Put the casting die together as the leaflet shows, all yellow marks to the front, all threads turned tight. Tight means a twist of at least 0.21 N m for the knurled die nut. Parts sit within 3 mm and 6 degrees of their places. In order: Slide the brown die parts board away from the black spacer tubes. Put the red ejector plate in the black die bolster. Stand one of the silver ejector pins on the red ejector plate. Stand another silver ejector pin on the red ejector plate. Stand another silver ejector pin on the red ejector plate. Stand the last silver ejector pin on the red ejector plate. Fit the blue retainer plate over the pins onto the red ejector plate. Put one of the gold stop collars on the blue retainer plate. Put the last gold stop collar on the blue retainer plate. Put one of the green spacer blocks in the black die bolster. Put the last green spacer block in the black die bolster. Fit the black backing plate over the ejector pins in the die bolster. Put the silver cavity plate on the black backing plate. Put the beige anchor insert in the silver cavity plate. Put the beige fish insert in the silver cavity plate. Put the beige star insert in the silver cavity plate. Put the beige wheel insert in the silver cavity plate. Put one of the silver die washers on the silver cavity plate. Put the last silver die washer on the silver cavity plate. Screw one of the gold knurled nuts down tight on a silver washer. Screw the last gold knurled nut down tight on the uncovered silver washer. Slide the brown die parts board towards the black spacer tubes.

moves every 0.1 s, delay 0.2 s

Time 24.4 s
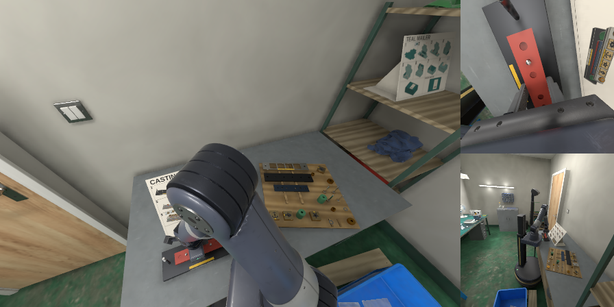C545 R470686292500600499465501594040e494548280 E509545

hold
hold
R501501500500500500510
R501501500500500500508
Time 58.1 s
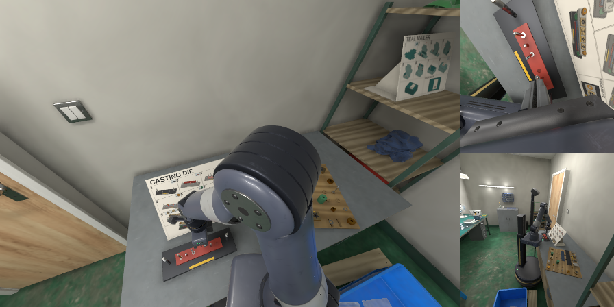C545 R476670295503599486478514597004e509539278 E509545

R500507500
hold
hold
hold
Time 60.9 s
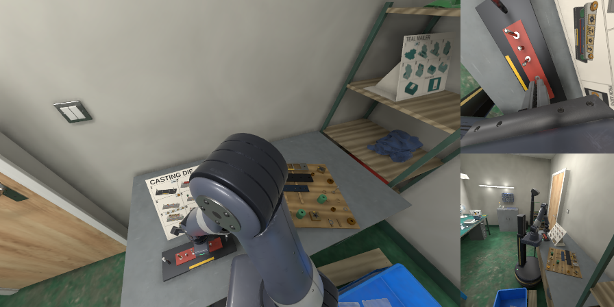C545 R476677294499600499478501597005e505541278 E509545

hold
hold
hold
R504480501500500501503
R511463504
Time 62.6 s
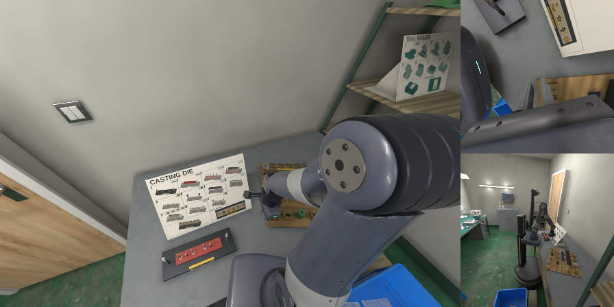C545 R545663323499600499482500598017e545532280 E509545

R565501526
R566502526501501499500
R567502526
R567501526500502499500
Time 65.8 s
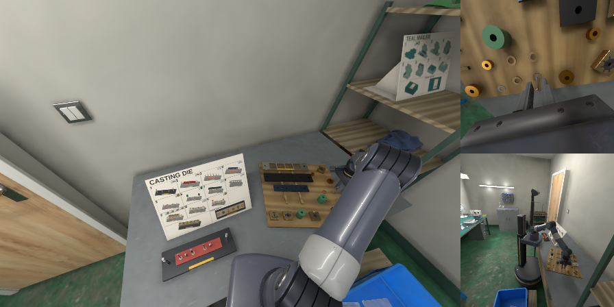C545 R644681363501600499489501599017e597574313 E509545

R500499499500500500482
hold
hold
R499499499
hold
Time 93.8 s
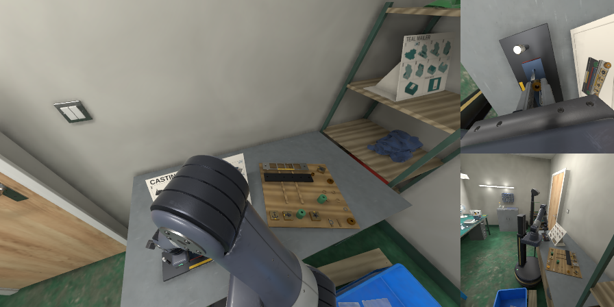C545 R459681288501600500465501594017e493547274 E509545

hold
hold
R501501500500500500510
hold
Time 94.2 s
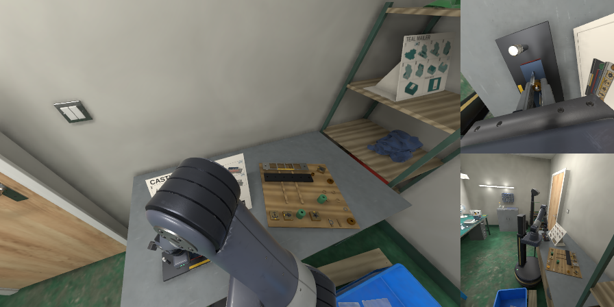C545 R459684288501600500465500594017e491548274 E509545

hold
hold
hold
hold
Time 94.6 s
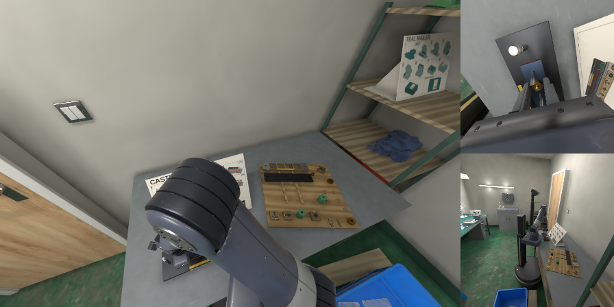C545 R459684288501600500465500594027e491548275 E509545

R501480500500500500505
R505461502
R523455507
R542462513
R555476518500501500500
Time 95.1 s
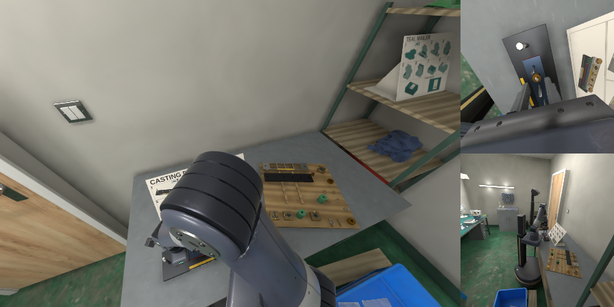C545 R463671289501600500465500594032e503540272 E509545

R562491521
R564499522500501500500
R565501523
R566502525500502499500
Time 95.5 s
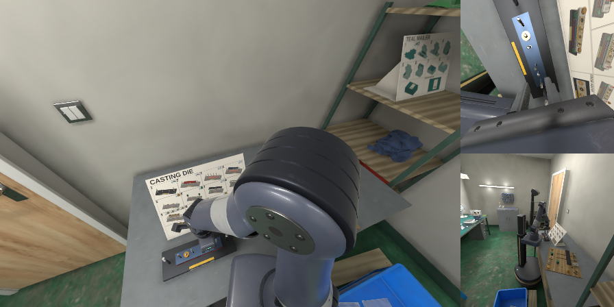C545 R488665298500600500466500594032e521533272 E509545

R566503527
R564502528501501499500
R565502529
R563502530501501499500
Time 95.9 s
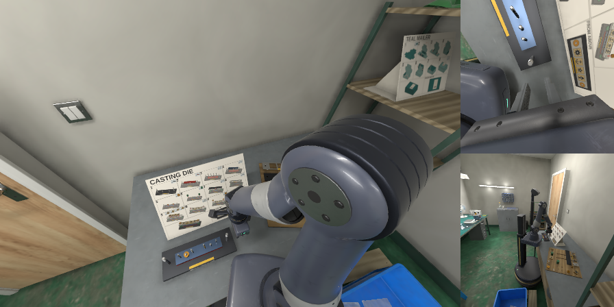C545 R516665309500600499468501595032e533531276 E509545

R562503532
R562503535501501499500
R561502536
R559502536500501499500
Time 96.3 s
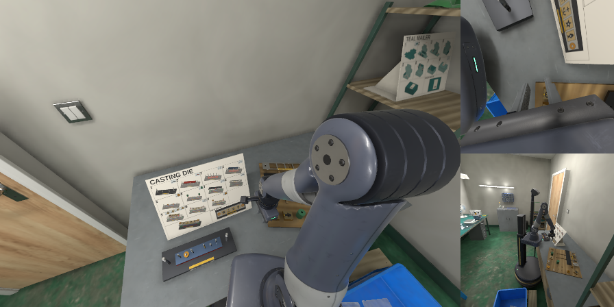C545 R542666323500600500470500595032e543533284 E509545

R559502538500501499500
R559502540501501499500
R557502540501501499500
R556503542500502499500
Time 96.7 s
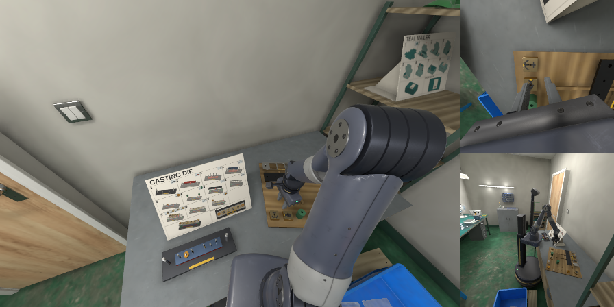C545 R567667339500600500471500596032e555538294 E509545

R555503544
R553502544
R551502544501501499500
R550502546
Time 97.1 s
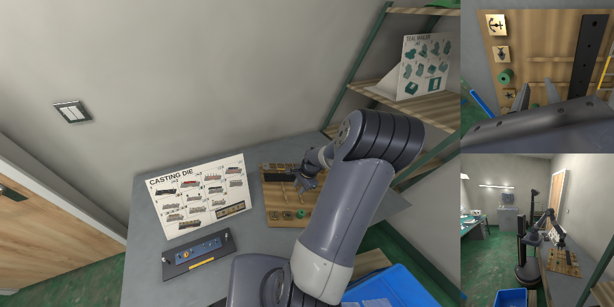C545 R590668358500600499473501596032e567547305 E509545

R549502547501501500500
R548503547
R546506547
R540513542500501499500
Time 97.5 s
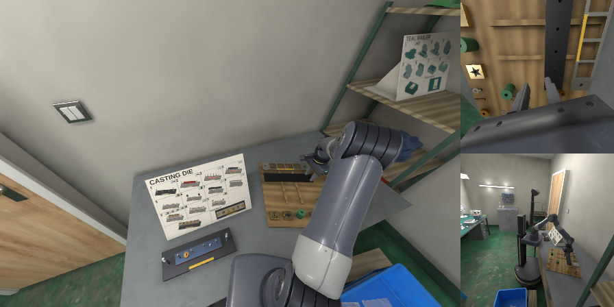C545 R612669379500600500474500597032e578563317 E509545

R532519534
R520522520
R508520507
R501512501
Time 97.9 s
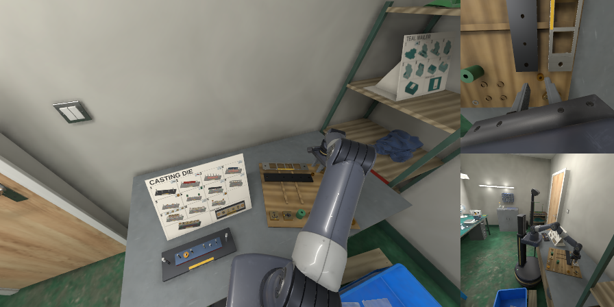C545 R626677393500600499475501597032e586584326 E509545

R499504500501500500500
hold
hold
hold
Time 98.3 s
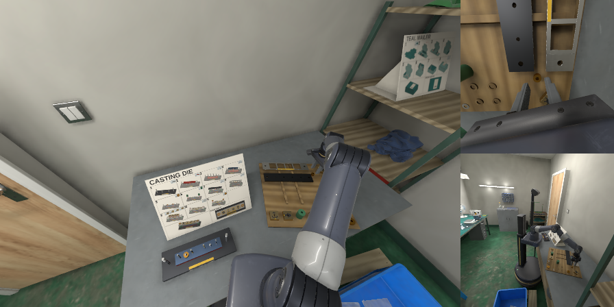C545 R626680394500600500475500597032e587586327 E509545

hold
R499499499
hold
R499499499
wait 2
R500516498
R501530498500501500500
R501527499
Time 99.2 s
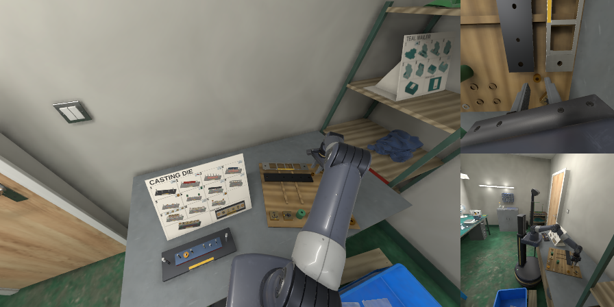C545 R626682394501600500475500597032e587587328 E509545

R501512500500500500500
R500504499
hold
hold
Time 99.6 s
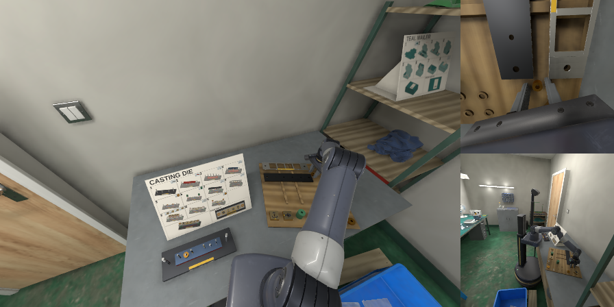C545 R626690393500600500475500597032e588592329 E509545

hold
R500499499500500500468
hold
hold
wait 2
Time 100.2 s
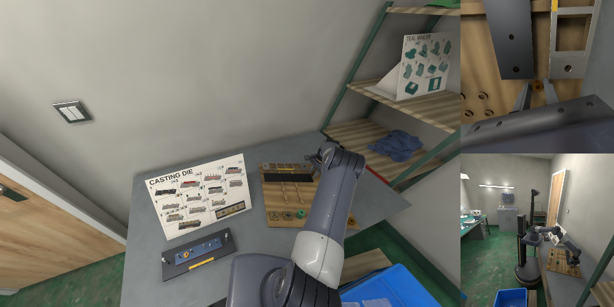C545 R626690393500600500475500597019e588592329 E509545

hold
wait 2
R493485495
R483472489
R466474478
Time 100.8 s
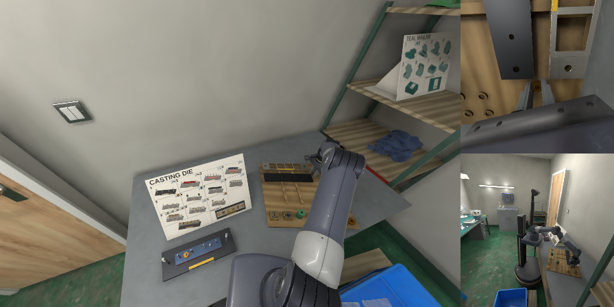C545 R625688392500600500475500597018e587589328 E509545

R452483467
R446488463
R444490462
R444492462
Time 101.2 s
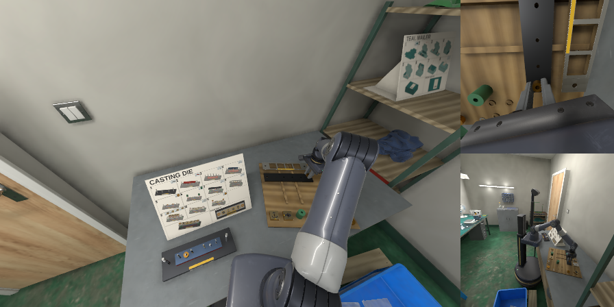C545 R607679380501600500475500597018e577567321 E509545

R443492461
R444492462500501501500
R443491461
R444491462
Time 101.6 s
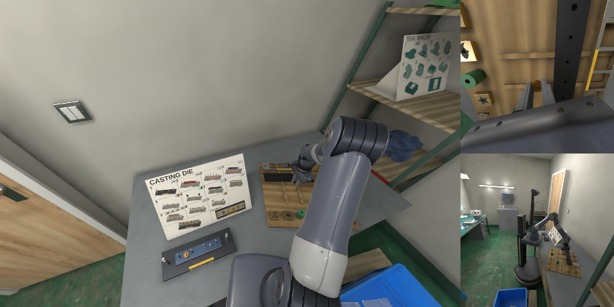C545 R582676364501600501476500597018e564552312 E509545

R445491462
R445492462
R445492463
R443491462499501501500
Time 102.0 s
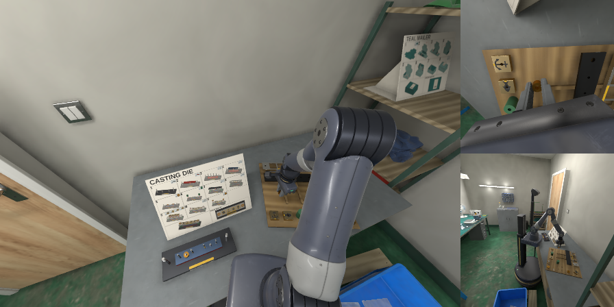C545 R558672347501600501476499597018e551542302 E509545

R445491463
R445492463
R443492462
R445491463
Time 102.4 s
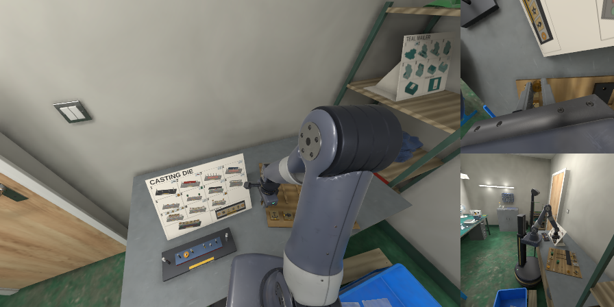C545 R533669331501600500477500597018e539536290 E509545

R444491463
R443491462
R444492463
R444495463
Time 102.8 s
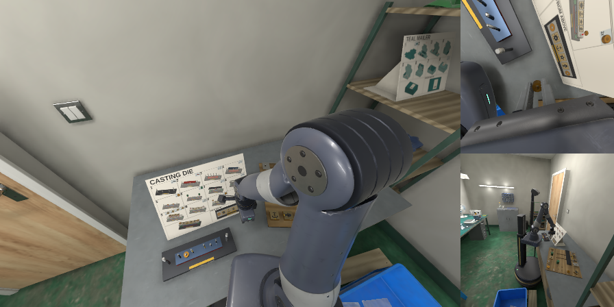C545 R509665314501600501477499597018e530532278 E509545

R446500464499501501500
R454513470
R465526477
R479528488
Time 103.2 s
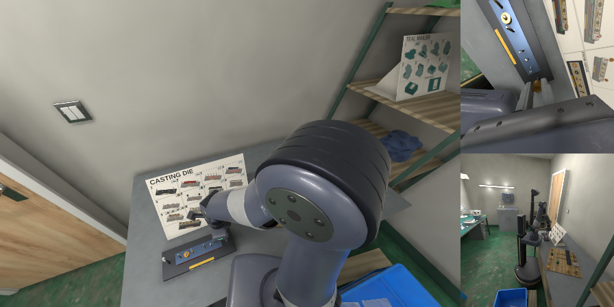C545 R487666299501600501478500598018e520534273 E509545

R492524496
R499515500
R501507500
hold
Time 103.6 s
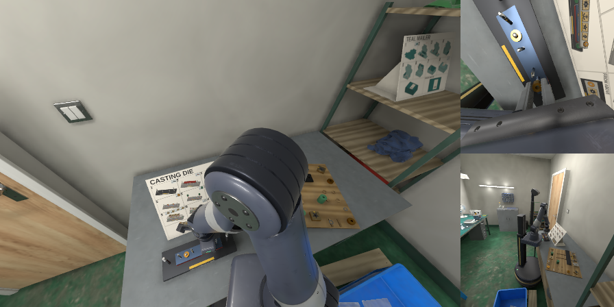C545 R482676296500600500478500598018e508539278 E509545

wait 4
R501500501
R502500501
hold
hold
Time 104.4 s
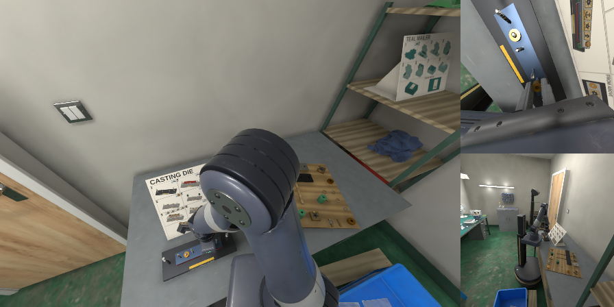C545 R482677296500600500478500598018e508539278 E509545

hold
R500502499500500499500
R500504499
R501506500
R502508500
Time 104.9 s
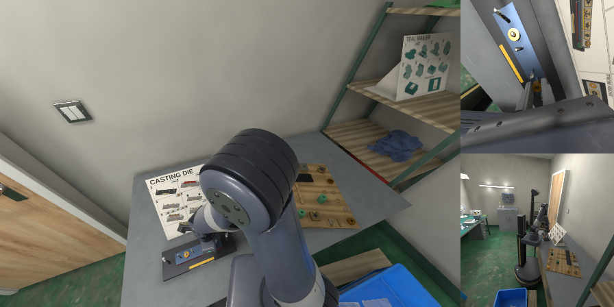C545 R482677296501600500478500598018e507540279 E509545

R501510500
R501511500
R501509500
R501506500
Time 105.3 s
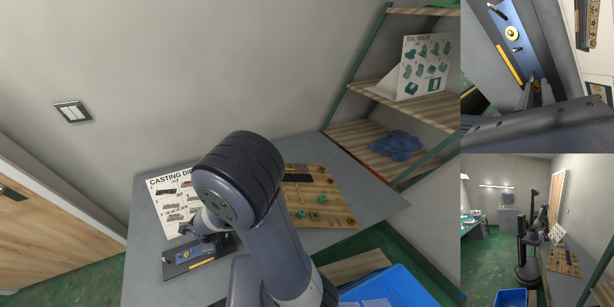C545 R482681296501600500478500598018e503543281 E509545

R501503499
hold
hold
R501500500500500500510
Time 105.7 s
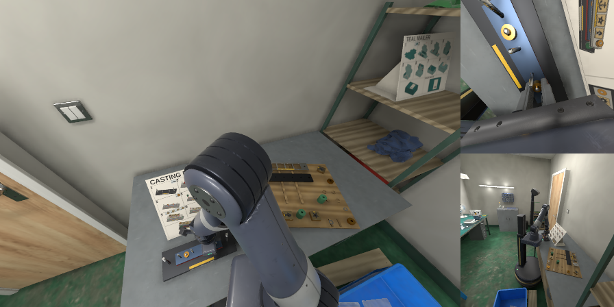C545 R482684296501600500478500598018e502544282 E509545

hold
hold
hold
hold
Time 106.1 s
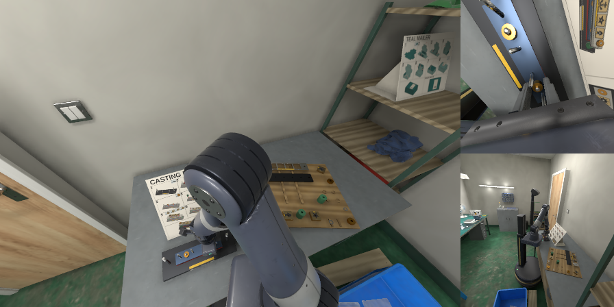C545 R482684296501600500478500598028e501544282 E509545

hold
R500483500500500500518
R502465501
R509453504
R518451510
R533465521
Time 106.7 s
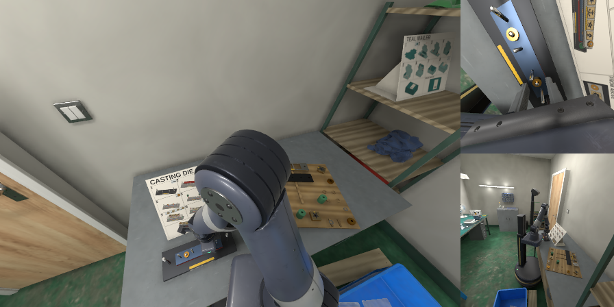C545 R483674296501600500478500598045e514536275 E509545

R546483530500499500500
R553495534
R556502534
R556506532
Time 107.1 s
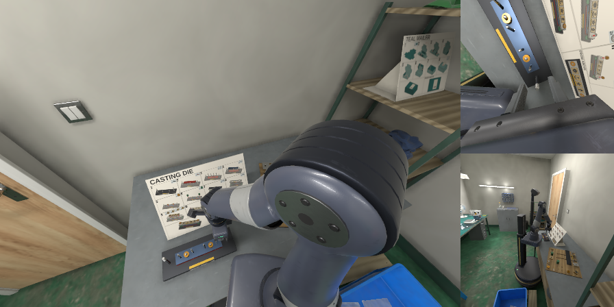C545 R498661307500600500477500597046e530531273 E509545

R559506530
R560506525
R561506522501499499500
R562507519
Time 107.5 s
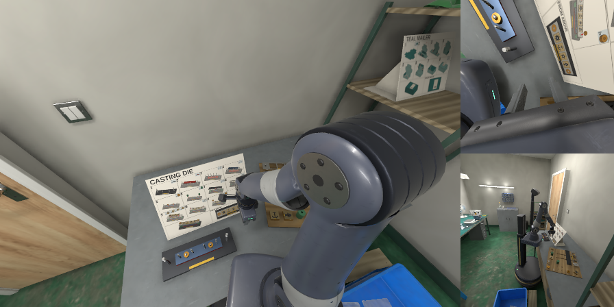C545 R522663320500600499477501597046e537532279 E509545

R563507516
R565506513
R565506509
R565507506500499499500
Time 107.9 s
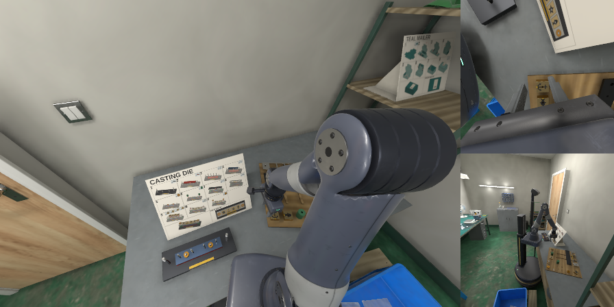C545 R548665328500600500476500597046e548534286 E509545

R564508504
R559510503
R550512502
R532516501
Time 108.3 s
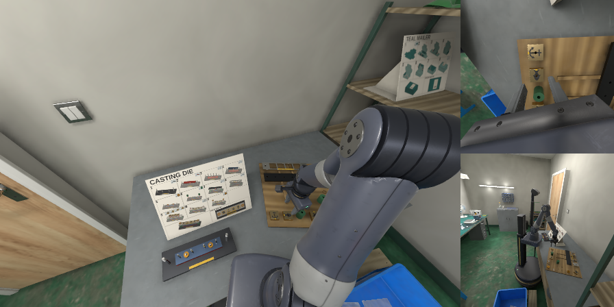C545 R575668330499600500476500597046e561538291 E509545

R514518500
R504512500
hold
R500500499
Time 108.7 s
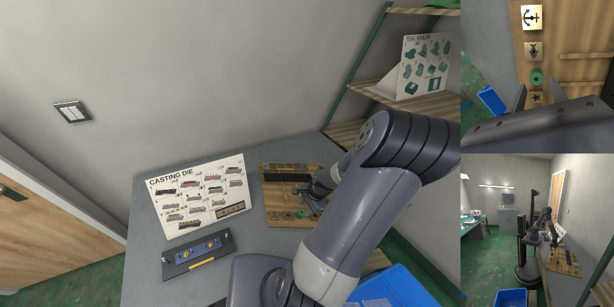C545 R587675331500600500476500597046e567542296 E509545

hold
hold
hold
hold
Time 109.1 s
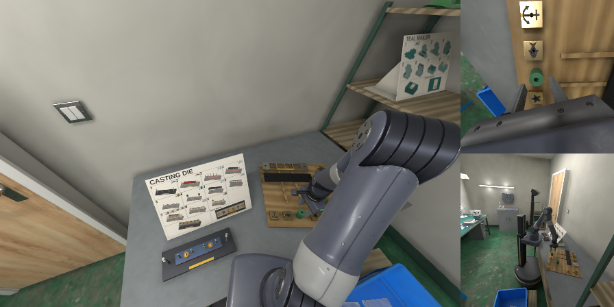C545 R587675331500600500476500597046e567542296 E509545

R499500499
hold
R500500500
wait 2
R500515498
R500529497500499500500
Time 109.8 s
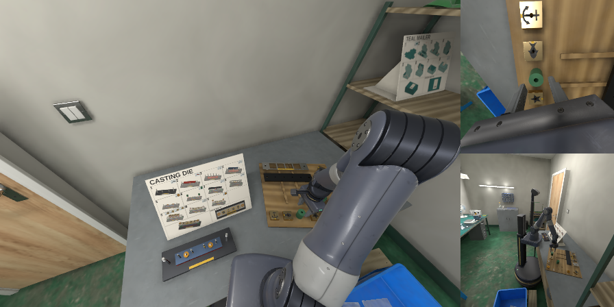C545 R587675331500600500476500597046e567542296 E509545

R500525498
R500513499
R500505500
hold
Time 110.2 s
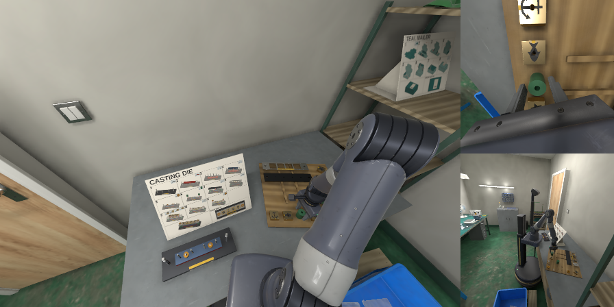C545 R587685330500600500475500597046e571548303 E509545

hold
hold
R500499499500500500460
R500500499500500500460
R500500499500500500460
